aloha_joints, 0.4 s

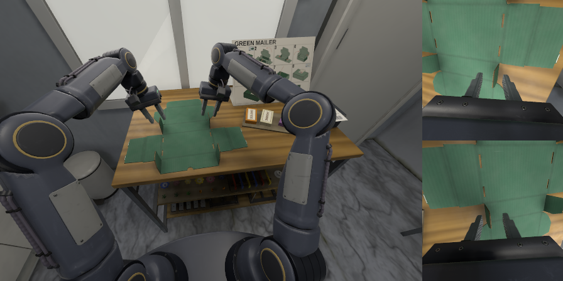R joints -7 42 25 53 -22 91 24, 567 -73 86, -1 24 -97, -3 97 24, 40. L joints -11 35 3 58 -8 87 15, 560 136 85, 1 -23 -97, -3 97 -23, 41. Torso joints 274. Base. Camera 52 -11 486, 66 -9 -74, -14 -99 0
[-0.187, 0.615, 0.053, 1.016, -0.143, 1.526, 0.265, 0.37, -0.123, 0.740, 0.428, 0.921, -0.379, 1.583, 0.426, 0.37, 0.274, 0.000, 0.000, 0.000]

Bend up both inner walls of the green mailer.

[-0.103, 0.406, 0.004, 1.318, -0.214, 1.434, 0.167, 0.37, 0.030, 0.510, 0.397, 1.264, -0.386, 1.483, 0.343, 0.37, 0.274, 0.000, 0.000, 0.000]
